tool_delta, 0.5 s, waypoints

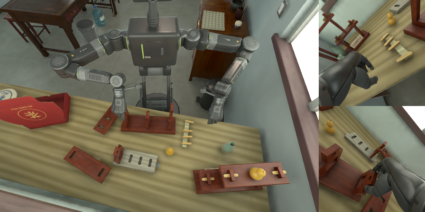R -211 814 423, 0 100 0, -6 0 -100, 24, tips 15 19 124, 15 72 125, 6 45 63, -10 42 56, -22 42 51. L 306 873 417, 0 100 0, 24 0 97, 11, tips 15 -28 124, 15 -65 125, 6 -43 74, -10 -40 66, -21 -39 60. Base. Camera 947, -1 86 51, 100 1 0

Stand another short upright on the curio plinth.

R499500496500500500485t501514497i502486497m500499500r500500500l501499501 L500499500500500500501t500500500i500500500m500500500r500500500l500500500 B500500500
